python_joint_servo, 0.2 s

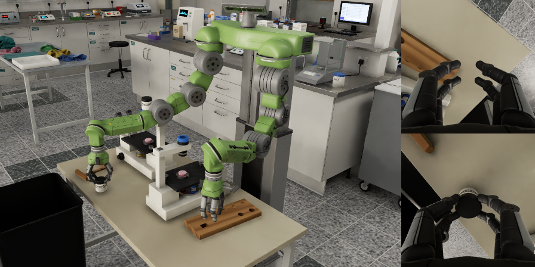R joints 15 26 29 32 146 105 -19, 599 -339 62, 1 -1 -100, -88 48 -1, 30, tips 20 -22 145, 18 24 145, -18 24 145, -18 -23 145. L joints 15 -20 67 66 121 146 -44, 452 298 163, 0 0 -100, 87 50 0, 27, tips 18 21 146, 18 -22 146, -18 -22 146, -18 22 147. Torso joints 715. Base. Camera 1222 1183 976, -58 -72 -39, -78 62 2
right.servo_j([0.264, 0.456, 0.510, 0.556, 2.557, 1.829, -0.338])
right.gripper.move(0.030)
right.move_thumb(0.020, -0.022, 0.145)
right.move_index(0.018, 0.024, 0.145)
right.move_middle(-0.018, 0.024, 0.145)
right.move_ring(-0.018, -0.023, 0.145)
left.servo_j([0.260, -0.356, 1.163, 1.149, 2.116, 2.552, -0.764])
left.gripper.move(0.027)
left.move_thumb(0.018, 0.021, 0.146)
left.move_index(0.018, -0.022, 0.146)
left.move_middle(-0.018, -0.022, 0.146)
left.move_ring(-0.018, 0.022, 0.147)
torso.move(0.715)
base.move(0.000, 0.000, 0.000)

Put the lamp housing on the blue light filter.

right.servo_j([0.264, 0.504, 0.420, 0.522, 2.596, 1.745, -0.299])
right.gripper.move(0.014)
right.move_thumb(0.018, 0.016, 0.122)
right.move_index(0.018, -0.029, 0.108)
right.move_middle(-0.018, -0.029, 0.109)
right.move_ring(-0.016, 0.029, 0.108)
left.servo_j([0.253, -0.341, 1.158, 1.135, 2.112, 2.552, -0.759])
torso.move(0.714)
